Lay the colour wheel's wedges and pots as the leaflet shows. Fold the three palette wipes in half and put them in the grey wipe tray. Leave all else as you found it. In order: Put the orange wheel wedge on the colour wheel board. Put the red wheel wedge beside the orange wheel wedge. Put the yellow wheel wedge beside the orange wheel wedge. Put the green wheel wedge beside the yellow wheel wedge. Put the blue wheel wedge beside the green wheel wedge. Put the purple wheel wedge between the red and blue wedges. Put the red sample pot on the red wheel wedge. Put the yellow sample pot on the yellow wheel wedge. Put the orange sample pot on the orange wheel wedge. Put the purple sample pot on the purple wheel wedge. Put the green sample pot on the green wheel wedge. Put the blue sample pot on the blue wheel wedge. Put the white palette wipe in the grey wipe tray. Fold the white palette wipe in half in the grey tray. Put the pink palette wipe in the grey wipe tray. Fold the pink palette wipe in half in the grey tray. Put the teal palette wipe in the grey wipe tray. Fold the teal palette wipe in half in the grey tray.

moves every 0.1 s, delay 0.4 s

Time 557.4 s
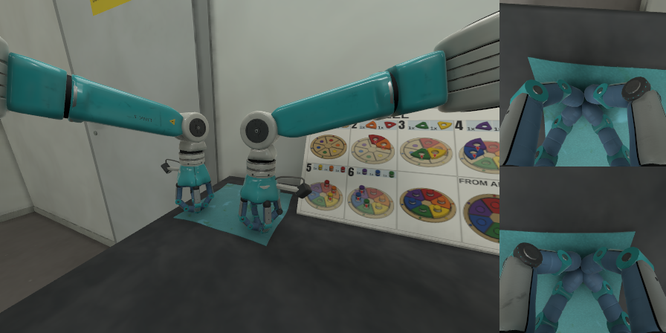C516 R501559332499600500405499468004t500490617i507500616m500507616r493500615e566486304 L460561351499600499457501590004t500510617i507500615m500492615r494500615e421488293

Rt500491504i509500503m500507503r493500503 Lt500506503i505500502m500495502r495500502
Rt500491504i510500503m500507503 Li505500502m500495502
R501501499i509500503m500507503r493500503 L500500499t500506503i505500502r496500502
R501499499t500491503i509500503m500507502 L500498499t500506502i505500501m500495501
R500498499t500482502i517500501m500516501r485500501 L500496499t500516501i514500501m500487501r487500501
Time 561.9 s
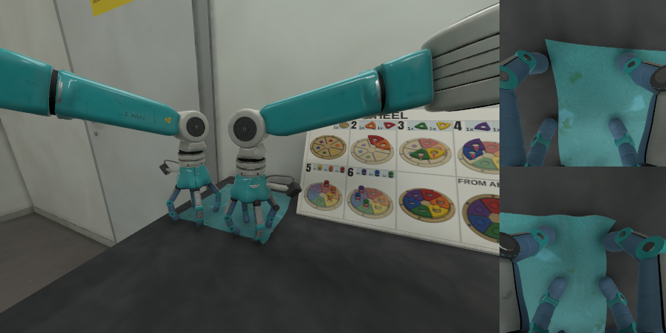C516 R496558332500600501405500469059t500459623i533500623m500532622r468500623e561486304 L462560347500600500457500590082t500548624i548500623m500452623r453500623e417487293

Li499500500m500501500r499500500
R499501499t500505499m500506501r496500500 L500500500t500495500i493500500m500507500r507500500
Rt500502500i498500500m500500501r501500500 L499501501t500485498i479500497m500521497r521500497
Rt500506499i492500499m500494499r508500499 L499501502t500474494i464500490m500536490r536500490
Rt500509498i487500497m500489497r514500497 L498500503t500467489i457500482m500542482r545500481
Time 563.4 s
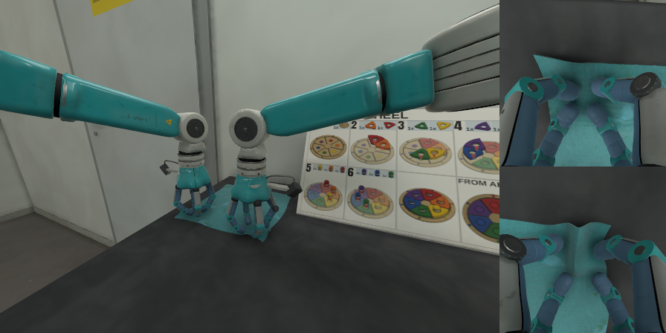C516 R496558332500600501405500469039t500468622i522500621m500521621r478500621e561486304 L461560349500600501457499590028t500523620i519500620m500481620r481500620e418488293

Rt500518493i481500490m500481490r519500490 L498502503t500485494i478500490m500523490r523500490
R502499501501500500500t500509497i490500496m500490496r510500496 L498501503t500476488i467500480m500534480r532500481
R502499500t500501501i498500501m500497500r503500500 Lt500479489i473500483m500528483r527500483
R501500500t500497503i501500503m500500502r500500502 L500498500t500509505i517500508m500484508r484500508
R501501500t500497503i503500504m500502503r498500503 L501499500t500516509i520500510
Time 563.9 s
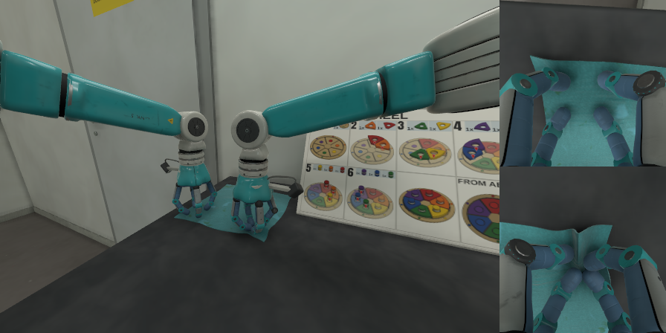C516 R497559332500600501405500468011t500483618i508500615m500507615r492500616e562486304 L460560351500600501457499590036t500526622i521500621m500477621r478500621e420488293

R500499499i504500504m500502503r498500503 L500499499
Ri502500502m500500501
R500499499t500499501i500500501m500498500r501500500 Lt500506502i507500502m500494502r494500502
Rt500500501i499500500 Lt500506502i506500502m500494502
Rr502500499 Lt500506502i506500502r495500501
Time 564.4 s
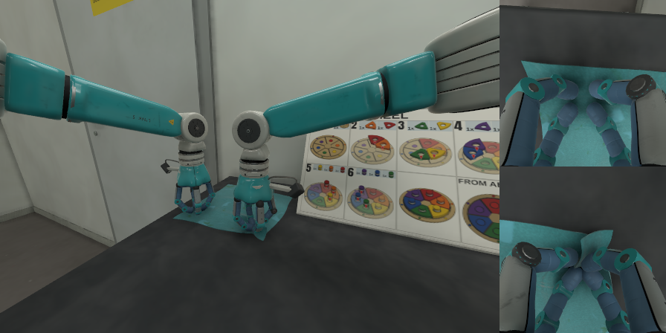C516 R498559333500600502405500468010t500485620i509500619m500509619r491500619e562486304 L460560352500600501457499590026t500520621i519500621m500480621r480500622e421488293

Rt500499501i500500501m500500501r500500501 Lt500506502i506500502m500494502r496500501
Rt500500501i499500500m500498500r502500500 L499501499t500506502i507500502m500494502r496500501
Rt500505498i491500495m500491495r509500495 L499499499m500494502
Rt500511494i484500489m500483489r517500489 L499497499t500510501i511500502m500490502r493500501
R500499499t500512494i483500489m500482488r517500489 L499496498t500518500i520500501m500481501r487500500
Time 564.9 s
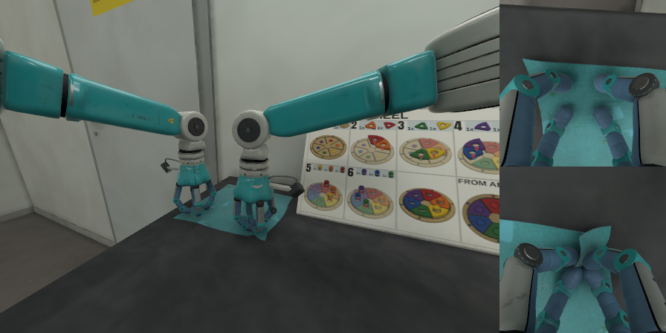C516 R498559333500600502405500468010t500485620i509500620m500508620r491500620e562486304 L460560352500600501457499590032t500523623i522500622m500477622r476500623e420488293

L500496496t500523499i529500499m500471499r481500500
Rm500484490 L501497495t500516499i518500499m500480499r483500500
L502498495t500507500i508500499m500491499
L501499496i499500499m500500499r494500499
R500498500m500484489 L501499496t500499500i498500500
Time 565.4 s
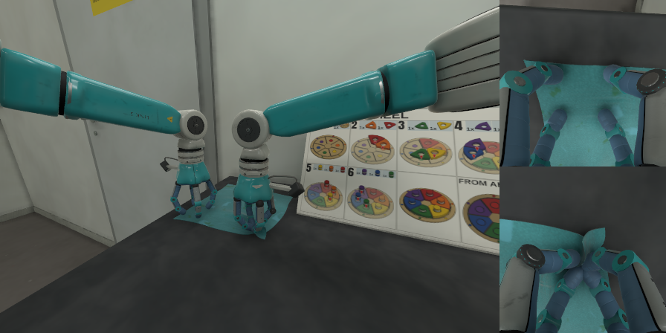C516 R498559332500600501405500468005t500488620i507500619m500506619r494500619e562486304 L460559351500600501457499590059t500537624i536500624m500465624r467500624e420487293

L500499495501500500500m500502500
L501499495
R500499499 L501499496
L501499496
L501498496501500499500
